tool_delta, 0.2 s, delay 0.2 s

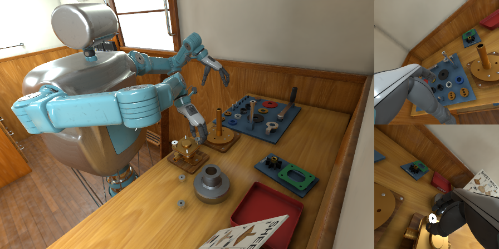R 0 447 604, 0 100 1, 54 1 -84, 32, tips 15 24 124, 24 70 125, 6 70 125. L 104 355 919, 0 100 0, -95 0 31, 96, tips 15 12 123, 21 -106 124, 4 -106 125. Base. Camera 1397, -5 54 84, 100 9 0

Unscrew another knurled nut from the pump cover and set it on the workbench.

R498500502500499600501t500500500i500501500m500500500 L500500500 B500500500
